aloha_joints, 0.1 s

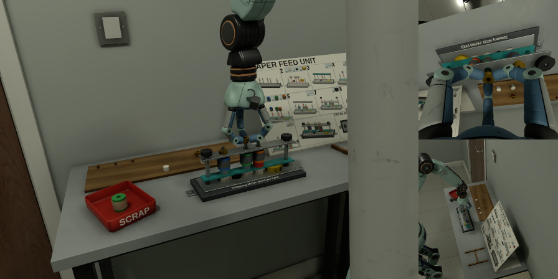R joints -9 21 118 -3 33 -36, 402 65 106, 0 0 -100, 68 73 0, 17, tips 0 -17 132, 15 8 131, -14 8 132. Torso joints 271. Base. Camera -199 371 357, 89 -31 -34, -36 -93 -7
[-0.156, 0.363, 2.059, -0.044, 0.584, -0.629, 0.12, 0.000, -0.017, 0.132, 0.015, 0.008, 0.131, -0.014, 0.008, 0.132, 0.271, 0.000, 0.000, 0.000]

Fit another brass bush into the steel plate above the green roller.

[-0.155, 0.374, 2.062, -0.045, 0.570, -0.629, 0.01, 0.000, -0.014, 0.131, 0.011, 0.007, 0.129, -0.011, 0.006, 0.130, 0.271, 0.000, 0.000, 0.000]
